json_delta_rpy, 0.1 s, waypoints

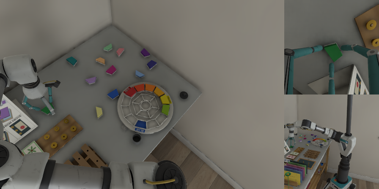R 444 -658 20, 11 3 -99, 50 86 8, 57, tips 0 -35 200, 31 18 199, -30 17 199. Base. Camera 178 -226 818, -20 -42 -88, -95 30 7

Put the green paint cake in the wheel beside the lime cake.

{"arm": {"position": {"x": -0.7, "y": -0.5, "z": -2.0}, "thumb": {"thumb_x": 0.0, "thumb_y": -0.6, "thumb_z": 0.0}, "index": {"index_x": 0.6, "index_y": 0.0, "index_z": -0.2}, "middle": {"middle_x": -1.0, "middle_y": 0.4, "middle_z": -0.1}}, "base": {"forward": 0.1, "left": 0.1, "turn_left": 0.1}}
